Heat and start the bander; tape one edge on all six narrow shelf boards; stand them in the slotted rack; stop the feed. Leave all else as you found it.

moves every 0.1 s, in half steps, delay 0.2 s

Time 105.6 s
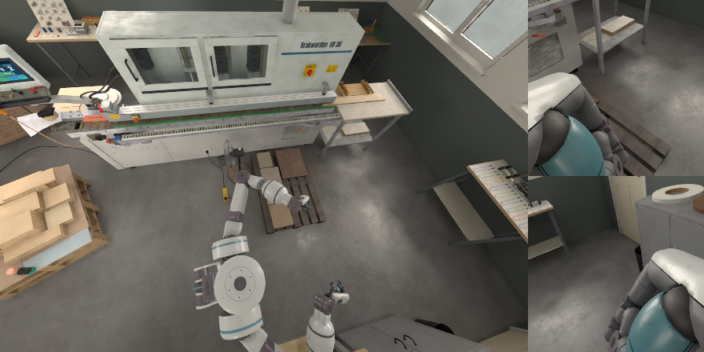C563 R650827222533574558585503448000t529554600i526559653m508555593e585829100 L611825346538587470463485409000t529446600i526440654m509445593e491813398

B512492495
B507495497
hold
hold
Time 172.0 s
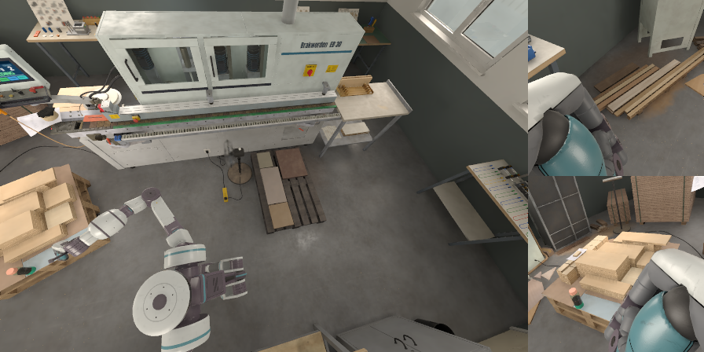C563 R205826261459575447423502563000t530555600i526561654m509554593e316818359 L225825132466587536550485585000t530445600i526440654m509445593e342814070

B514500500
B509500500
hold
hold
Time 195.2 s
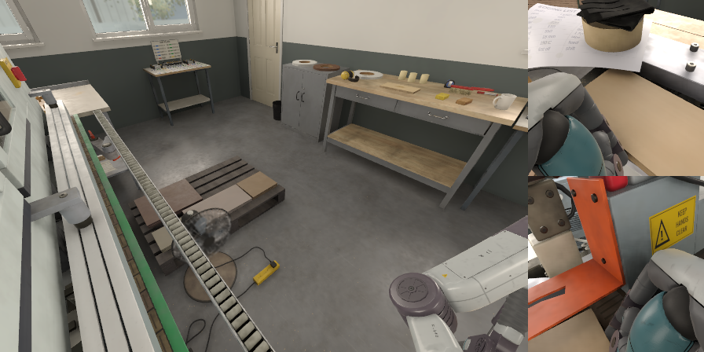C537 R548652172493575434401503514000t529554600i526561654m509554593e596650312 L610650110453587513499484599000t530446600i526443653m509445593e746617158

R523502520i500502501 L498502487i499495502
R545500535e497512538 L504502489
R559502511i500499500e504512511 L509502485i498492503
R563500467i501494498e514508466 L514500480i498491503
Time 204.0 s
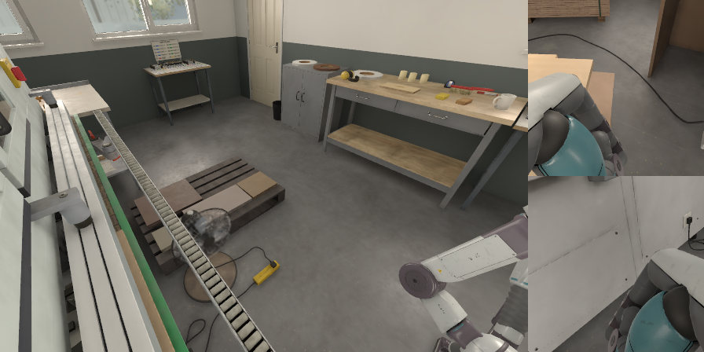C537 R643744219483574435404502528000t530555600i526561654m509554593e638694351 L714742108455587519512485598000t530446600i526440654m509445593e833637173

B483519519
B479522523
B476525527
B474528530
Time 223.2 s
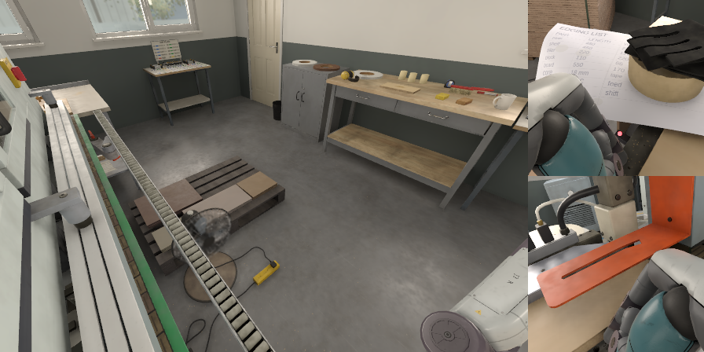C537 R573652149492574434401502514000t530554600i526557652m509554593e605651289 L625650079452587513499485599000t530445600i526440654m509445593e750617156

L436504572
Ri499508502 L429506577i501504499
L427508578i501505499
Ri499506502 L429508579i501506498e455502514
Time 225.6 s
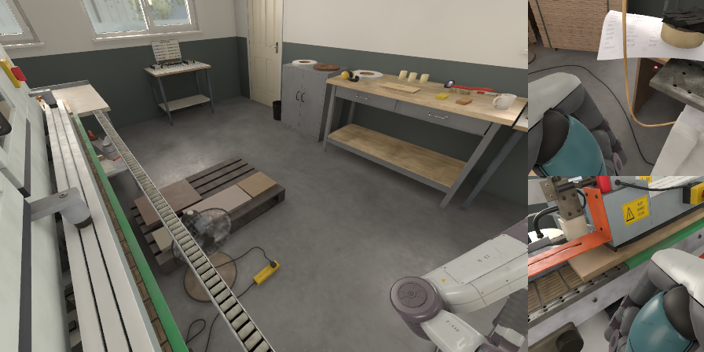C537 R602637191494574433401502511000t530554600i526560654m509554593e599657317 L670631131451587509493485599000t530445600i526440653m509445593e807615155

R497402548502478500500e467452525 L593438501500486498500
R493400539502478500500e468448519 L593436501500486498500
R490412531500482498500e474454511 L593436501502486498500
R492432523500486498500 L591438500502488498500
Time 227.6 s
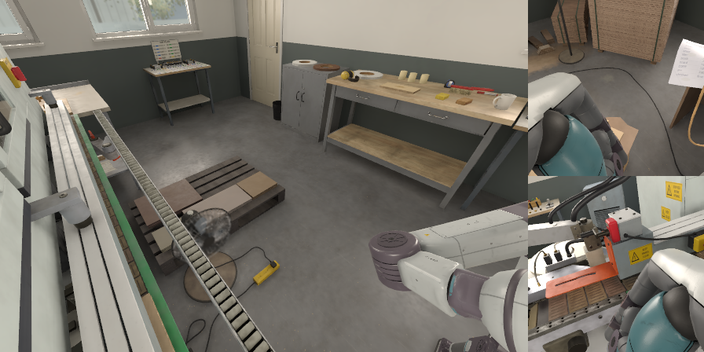C537 R603607206509574434401502489000t530554600i526560654m509554593e582625334 L710605132450587500474485595000t530445600i526440653m509445593e835600164

Re484438532
Re489438526
Re492442523
hold
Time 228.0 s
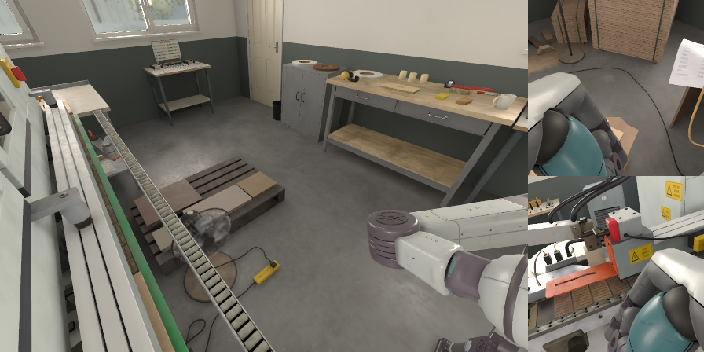C537 R603607206509574434401502489000t530554600i526560654m509554593e579613340 L710605132450587500474485595000t530445600i526440653m509445593e835600164

Re496484509
hold
hold
hold
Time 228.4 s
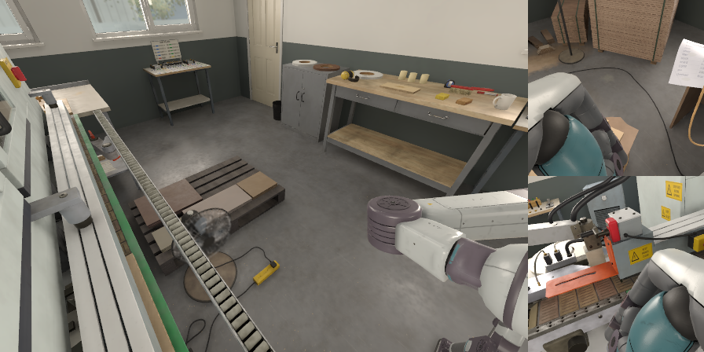C537 R603607206509574434401502489000t530554600i526560654m509554593e578607342 L710605132450587500474485595000t530445600i526440653m509445593e835600164

hold
hold
B499499498
B499497495
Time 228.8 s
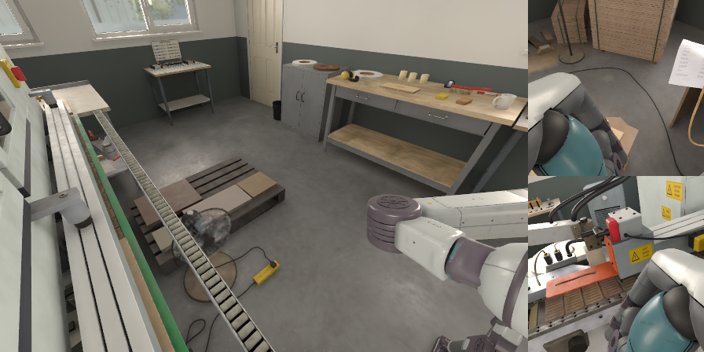C537 R603607206510574434401502488000t530554600i526560654m509554593e578607342 L710605132450587500474485595000t530445600i526440653m509445593e835600164

B498494491
R498500502 B497490487
B496487483
B495485479
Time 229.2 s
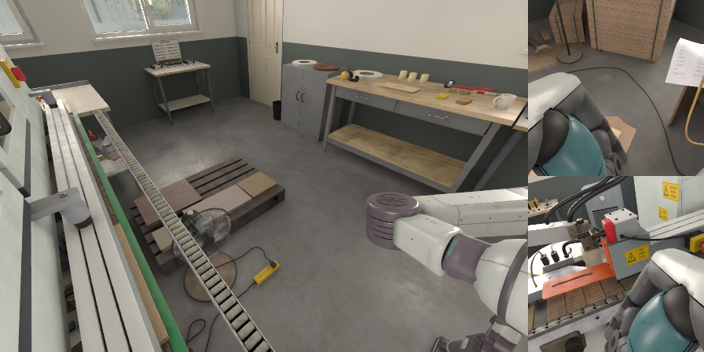C537 R600607210508574434401502490000t530554600i526560654m509554593e577607348 L706605134450587501475485596000t530445600i526440653m509445593e830600164

B493483475
B492480472
B492477469
B491475465
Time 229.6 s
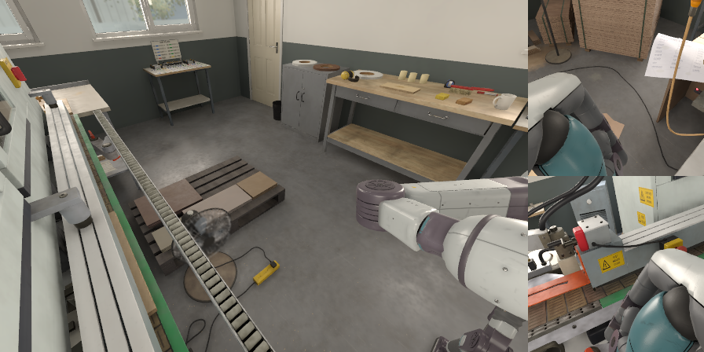C537 R590607226504574433400502497000t530554600i526560654m509554593e576607367 L691605143451587504481485597000t530445600i526440653m509445593e816600166

B490473461
B489471459
B488469456
B487467454
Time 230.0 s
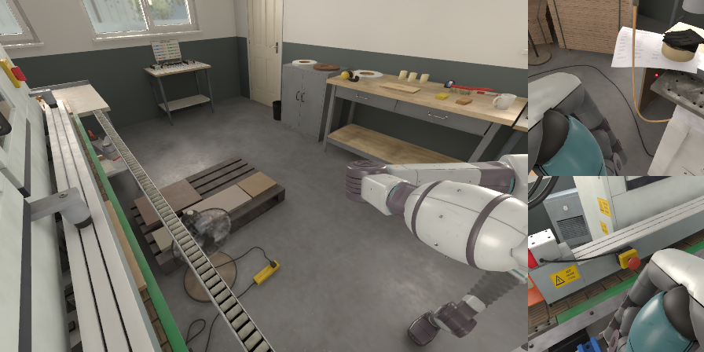C537 R573607257496574433400502508000t530554600i526560654m509554593e576607396 L664605163451587510493485599000t530445600i526440653m509445593e793600170

B487465451
B486464449
B486463447
B485462445
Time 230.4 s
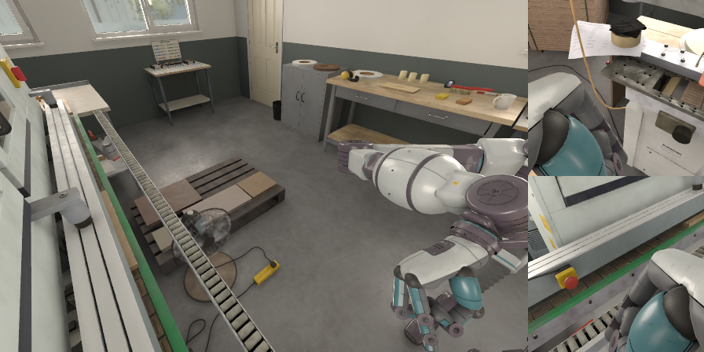C537 R561607291488574434402502520000t530554600i526560654m509554593e582607433 L639605186453587516505485599000t530445600i526440653m509445593e765600179

B485461444
B484460443
B484459443
B484459442
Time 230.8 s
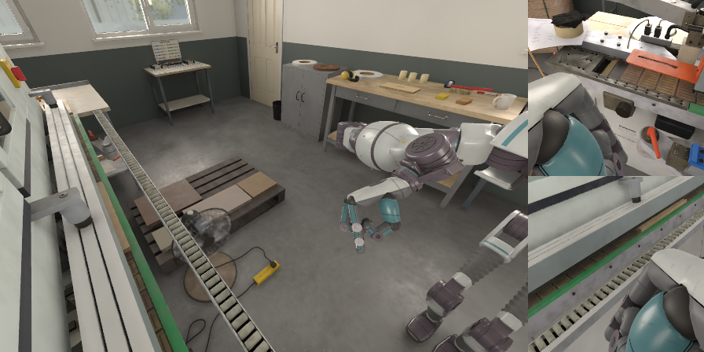C537 R551607336478574437407502536000t530554600i526560654m509554593e594607474 L611605221456587523521485597000t530445600i526440653m509445593e734600194

B484459441
B484459441
B484459442
B484459443
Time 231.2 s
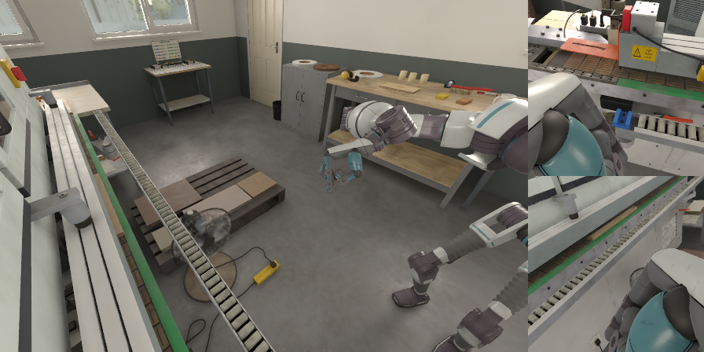C537 R548607386468574441414502551000t530554600i526560654m509554593e614607514 L588605262461587530536485592000t530445600i526440653m509445593e704600215

B484460443
B485461444
B485462446
B486463448
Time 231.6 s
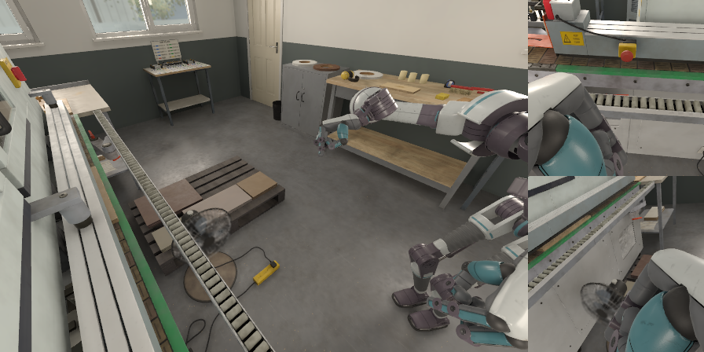C537 R555607441457574448425503566000t530554600i526560654m509554593e639608550 L572605311467587537553485584000t530445600i526440653m509445593e680600240

B486464450
B487466452
B488468454
B488470456
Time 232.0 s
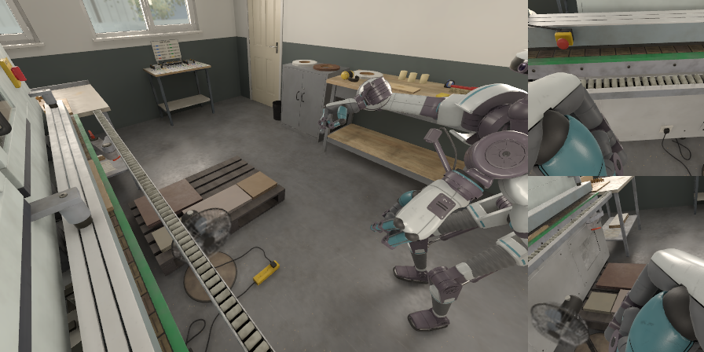C537 R566607478451574454434503575000t530554600i526560654m509554593e667608578 L565605347472587541563485576000t530445600i526440653m509445593e661600265

B489471459
B490473463
B491476466
B492478469
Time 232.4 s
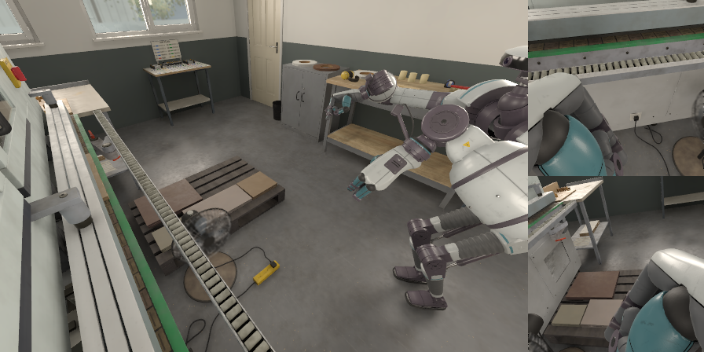C537 R580607511446574461444502583000t530554600i526560654m509554593e692608598 L564605381477587544572485568000t530445600i526440653m509445593e649600288

B493481473
B494483477
B495486480
B496489484
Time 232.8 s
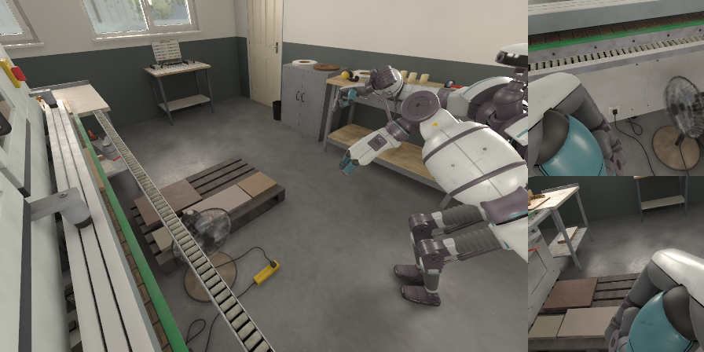C537 R593607533442574465451503587000t530554600i526560654m509554593e710608609 L565605405481587546578485561000t530445600i526440653m509445593e643600304

B497492488
B498494492
hold
hold
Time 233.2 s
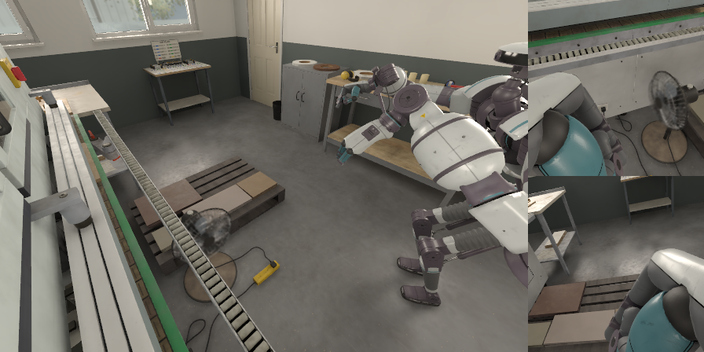C537 R600607544441574468455502589000t530554600i526560654m509554593e719608614 L567605417483587546580485558000t530445600i526440653m509445593e640600311

hold
hold
hold
hold
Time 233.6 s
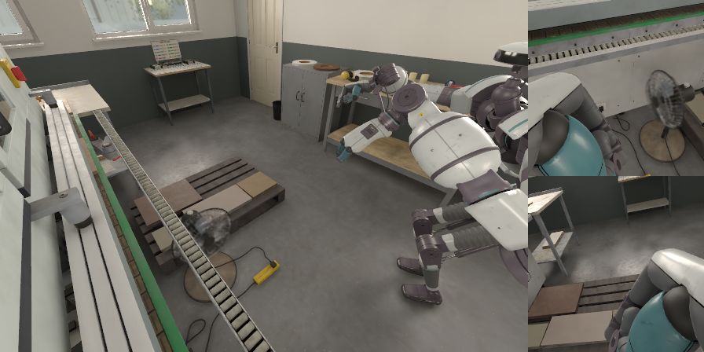C537 R600607544441574468455502589000t530554600i526560654m509554593e719608614 L567605418483587547580485558000t530445600i526440653m509445593e640600311

hold
B501499500
B504498498
B509495496
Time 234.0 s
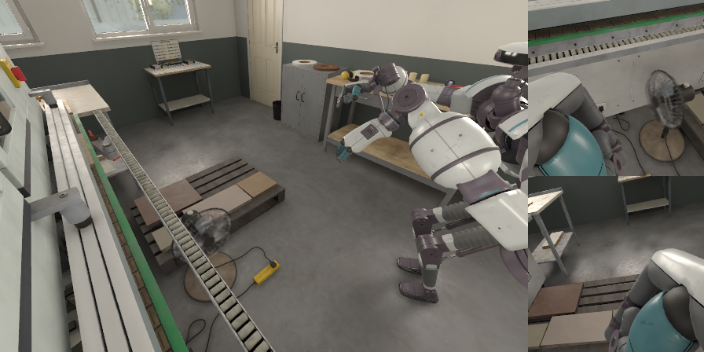C537 R600607545441574468455502589000t530554600i526560654m509554593e719607614 L567605418483587547580485557000t530445600i526440653m509445593e640600312

B514491494
B518487492
B523484490
B527481488
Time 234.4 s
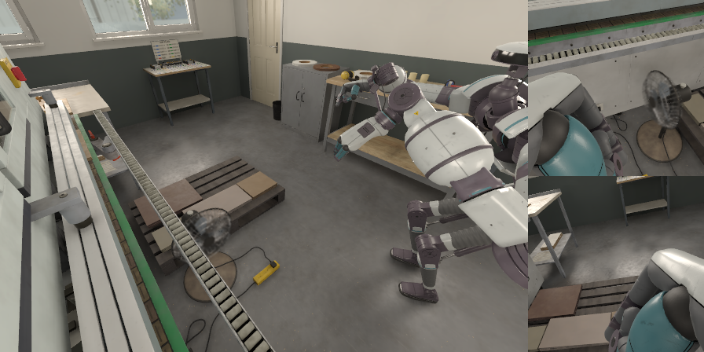C537 R599606550440574469456502590000t530554600i526560654m509554593e718607620 L564605424484587547581485556000t530445600i526440653m509445593e634600318

B531478486
B535476484
B539473482
B542471481
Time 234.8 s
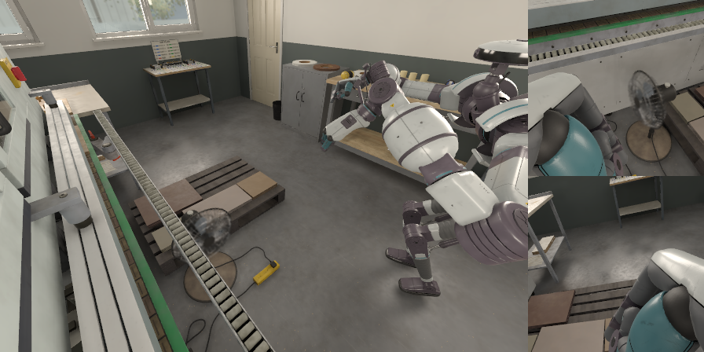C537 R595606567439574471460502591000t530554600i526560654m509554593e717607633 L555605442485587548583485553000t530445600i526440653m509445593e621600335

B546468480
B549466478
B551464477
B553462475
